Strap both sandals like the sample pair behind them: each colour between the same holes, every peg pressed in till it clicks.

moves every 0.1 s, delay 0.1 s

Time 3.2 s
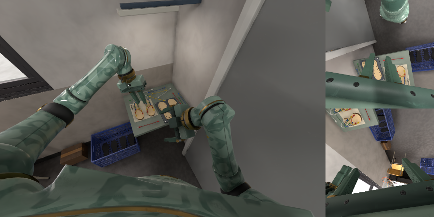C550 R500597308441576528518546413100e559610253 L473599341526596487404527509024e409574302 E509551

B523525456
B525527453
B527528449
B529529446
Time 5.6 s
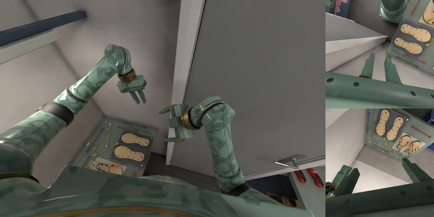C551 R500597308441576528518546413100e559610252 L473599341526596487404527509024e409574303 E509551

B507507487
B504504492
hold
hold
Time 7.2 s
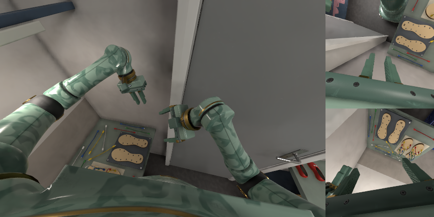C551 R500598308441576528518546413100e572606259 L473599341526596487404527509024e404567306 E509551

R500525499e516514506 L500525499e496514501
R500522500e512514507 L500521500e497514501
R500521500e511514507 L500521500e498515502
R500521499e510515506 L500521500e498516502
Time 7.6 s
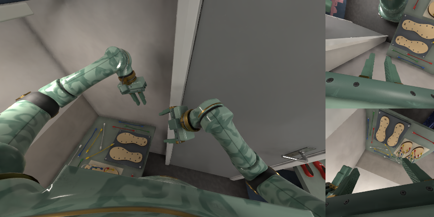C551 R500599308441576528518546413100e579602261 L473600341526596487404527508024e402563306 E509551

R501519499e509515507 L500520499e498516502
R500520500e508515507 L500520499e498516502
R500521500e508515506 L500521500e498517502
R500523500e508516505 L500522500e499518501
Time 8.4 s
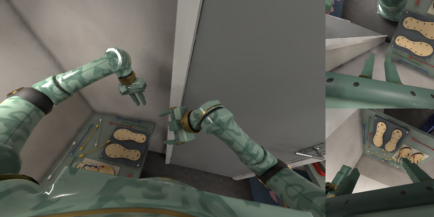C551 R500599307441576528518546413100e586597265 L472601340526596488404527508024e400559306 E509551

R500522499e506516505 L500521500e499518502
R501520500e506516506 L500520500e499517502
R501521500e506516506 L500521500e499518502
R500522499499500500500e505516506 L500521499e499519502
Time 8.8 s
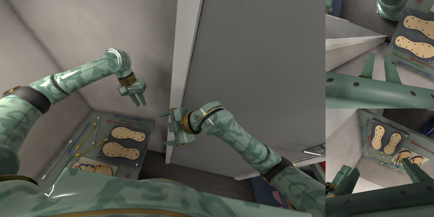C551 R500599306441576528518546413100e589594266 L472601339526596488404527508024e399557306 E509551

R500520500e504516507 L500520499e499518502
R500519500e505516507 L500520500e499517503
R500520500e505516507 L500520500e499518503
R500522500e505516506 L500521500e498518503
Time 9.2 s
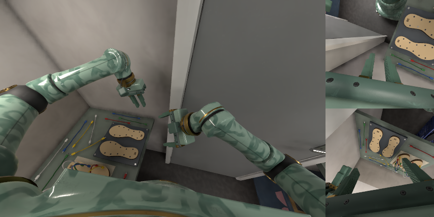C551 R499599304441576527518545413100e591592267 L472601337526596487404527508024e398556305 E509551

R500522499e505516506 L499521499e498518503
R500520499e505516507 L499521499e498518503
R500520499e505516507 L500521499e499518503
R500520500e505515507 L500520500e499518504
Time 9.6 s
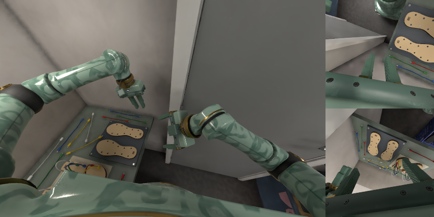C551 R499599302441576527518545413100e592590268 L472600335526596487404527508024e397554305 E509551

R500521500e506514508 L500520500e499517504
R500519499e506513510 L500519499e498516504
R500516499e505511512 L500515499e498515504
R500512499e505507512 L500511500e499512504
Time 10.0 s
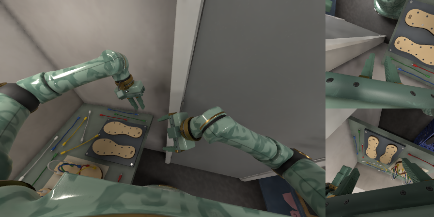C551 R499598300441576527518545413100e594588270 L471600333526596488404527508024e395554304 E509551

R500507500e505501509 L500507500e499505503
Re504497505 L500504499500501500500
R500501499
hold
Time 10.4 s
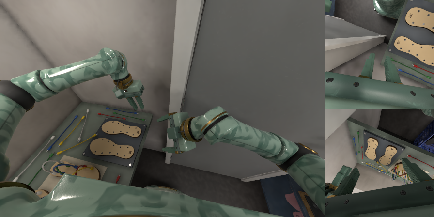C551 R498596299441576528518546413100e596584272 L471598332526596488404527509024e394552303 E509551

L500500499
hold
hold
E512496
E538488
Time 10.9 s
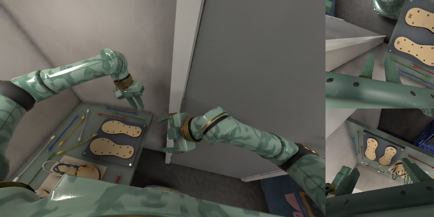C550 R498597299441576527518545413100e596584272 L471598332526596487404527509024e395552304 E509551

E572478
E600469
E613465
E605467
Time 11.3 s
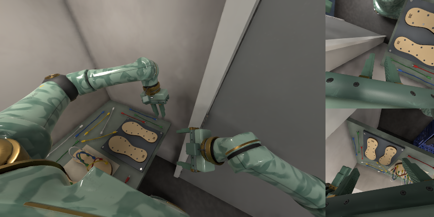C546 R514598296449576541496545411100e603585247 L496600335522596481409527532024e415553325 E523546

E579475
hold
hold
hold
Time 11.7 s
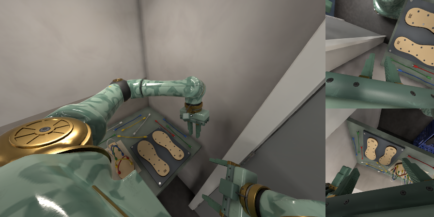C539 R538601284468576557463545419100e602588204 L536602326514596474428527564024e457556349 E545539

hold
hold
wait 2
L488501506502501503503
L473503513503503506500
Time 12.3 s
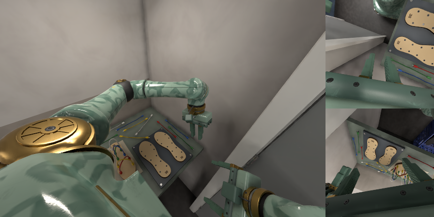C539 R539601283469576557462545420100e601588203 L537602326513596474429527565024e459556349 E546539

L459511519504505508500
L450519521504507510500
L446523521504508511500
L445523521503508511500
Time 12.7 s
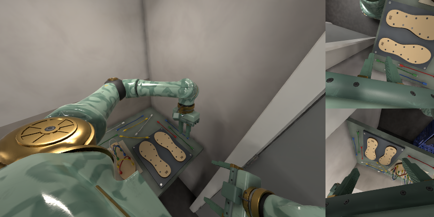C539 R539601283469576557462545420100e601588203 L524606332503598478430518569027e449554349 E546539

L445522520502508512500
L444522520502508512500
L444522519501509512500
L443521519500510512500
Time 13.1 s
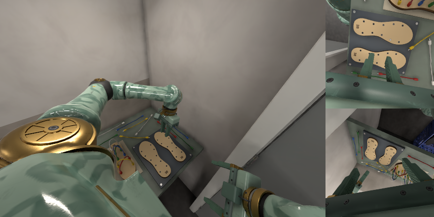C539 R539601283469576557462545420100e601588203 L497617342483597483438503579027e436554347 E546539

L443520518499510513500
L443519518499510513500
L443518518498510512500
L443517518497511512500
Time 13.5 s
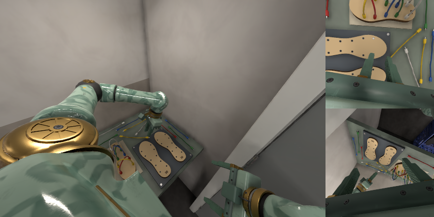C539 R539601283469576557462545420100e601588203 L476624349466593485449495586027e426554343 E546539

L443517518496511513500
L443518517495511514500
L444518517494512514500
L447518517493512513500
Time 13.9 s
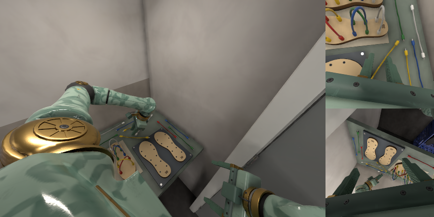C539 R539601283469576557462545420100e601588203 L448633357445582487467493594027e420554340 E546539

L456518514494509511500
L467517510495507509500
L478518508496506506500
L486519506498504504500
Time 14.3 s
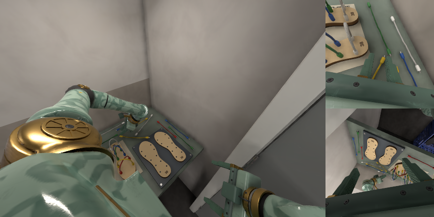C539 R539601283469576557462545420100e601588203 L428640363430571488481498598027e420557339 E546539

L494512503499502502500
L499504500
hold
hold
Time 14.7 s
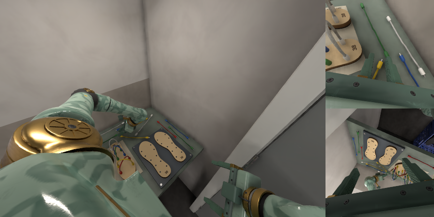C539 R539601283469576557462545420100e601588203 L424646365427567489485500599027e422560339 E546539

hold
hold
L500510504
L500519507500499500500
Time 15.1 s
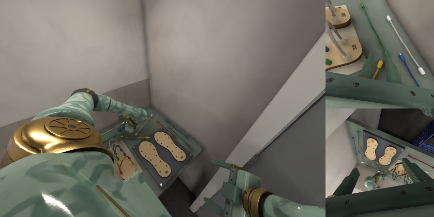C539 R539601283469576557462545420100e601588203 L425646365427568489485500599027e422560340 E546539

L500522505
L500518502
R500499499 L500513500
L500509500
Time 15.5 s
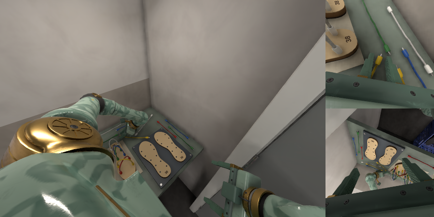C539 R539601283469576557462545420100e601588203 L425654367427567488484500599027e426566340 E546539

L500505500
L500504500500500499474
L500504500500500499500
hold
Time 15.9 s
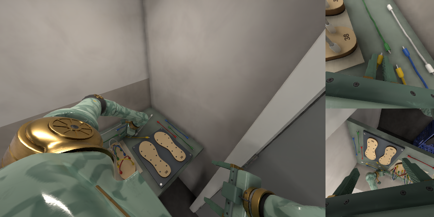C539 R539601283469576558462545420100e601588203 L424656368427567489484499599012e427568340 E546539

hold
hold
hold
hold
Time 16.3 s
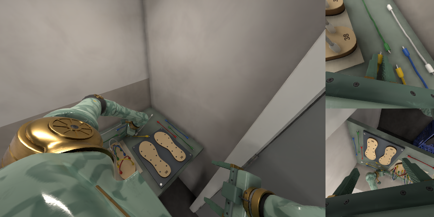C539 R539601283469576558462545420100e601588203 L424656368427567489485499599011e427568340 E546539

hold
hold
hold
hold
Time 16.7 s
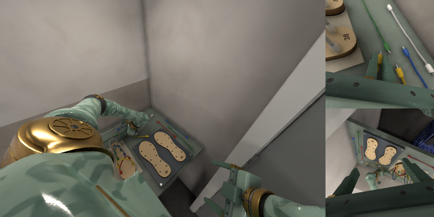C539 R539601283469576558462545420100e601588203 L424656368427567489485499599011e427568340 E546539

L500493498
L500481499498500498500
L501465502492500493500
L505456501485501486500
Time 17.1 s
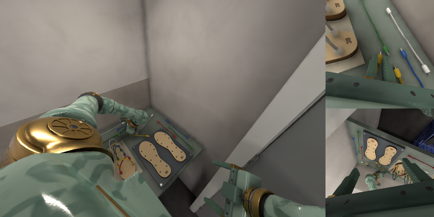C539 R539601283469576557462545420100e601588203 L425650367429569487485502599011e425565340 E546539

L510453499479503478500
L515457496476507473500
L520466491477515471500
L524476485481522471500
